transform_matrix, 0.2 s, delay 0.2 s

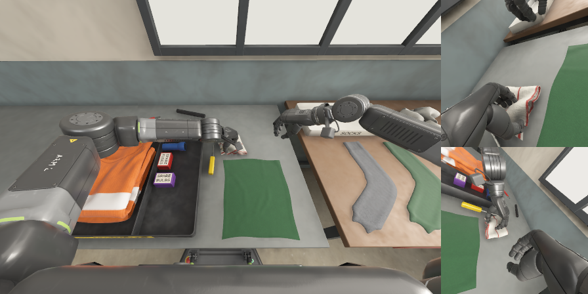R 482 -238 127, 8 11 -99, 57 81 14, 10, tips 15 34 124, 21 59 125, 4 59 126, -13 60 122, -28 62 109. L 500 -42 17, 1 -1 -100, -81 59 -1, 39, tips 16 -24 124, 21 -77 125, 4 -80 124, -13 -83 122, -27 -83 109. Base. Head 0 50. Camera 94 -2 561, 60 0 -80, 0 -100 0
right matrix: -0.816 0.572 0.085 0.482 0.579 0.809 0.107 -0.238 -0.007 0.136 -0.991 0.127; gripper: 0.010; thumb: 0.015 0.034 0.124; index: 0.021 0.059 0.125; middle: 0.004 0.059 0.126; ring: -0.013 0.060 0.122; little: -0.028 0.062 0.109
left matrix: -0.587 -0.809 0.007 0.500 -0.809 0.587 -0.008 -0.042 0.002 -0.010 -1.000 0.017; gripper: 0.039; thumb: 0.016 -0.024 0.124; index: 0.021 -0.077 0.125; middle: 0.004 -0.080 0.124; ring: -0.013 -0.083 0.122; little: -0.027 -0.083 0.109
base: 0.000 0.000 0.000
head: 0.002 0.874

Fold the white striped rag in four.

right matrix: -0.816 0.572 0.085 0.481 0.578 0.809 0.107 -0.238 -0.007 0.137 -0.991 0.127; index: 0.021 0.060 0.126
left matrix: -0.587 -0.810 0.007 0.495 -0.810 0.587 -0.008 -0.037 0.002 -0.010 -1.000 0.017; gripper: 0.034; thumb: 0.015 -0.022 0.123; index: 0.021 -0.071 0.124; middle: 0.004 -0.072 0.124; ring: -0.013 -0.068 0.122; little: -0.028 -0.069 0.109
